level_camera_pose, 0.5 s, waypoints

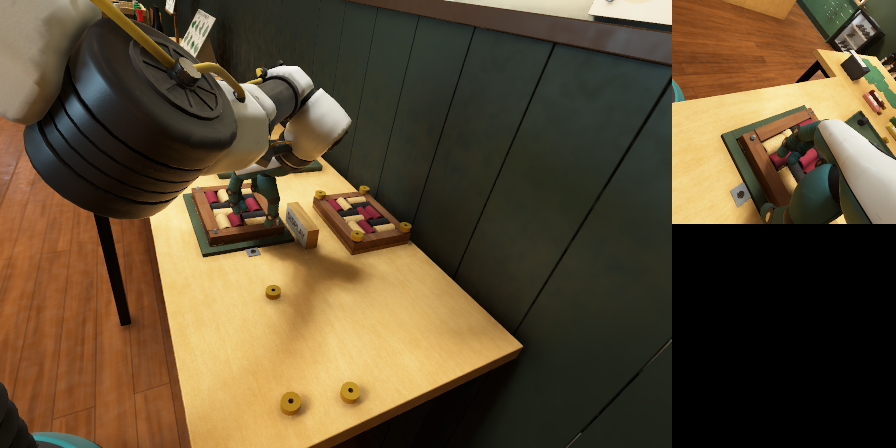R -95 354 561, 0 100 1, -85 -1 52, 53, tips 15 14 124, 24 82 125, 6 82 125, -10 40 66, -21 39 59. Base. Camera 430, 8 53 84, 99 -15 0
R476589390500600501415499552053t500500500i500500500m500500500r500500500l500500500 B500500500

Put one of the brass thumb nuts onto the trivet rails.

R489593361500600500401500489033t501516498i499488499m500489498r500500498l500500498
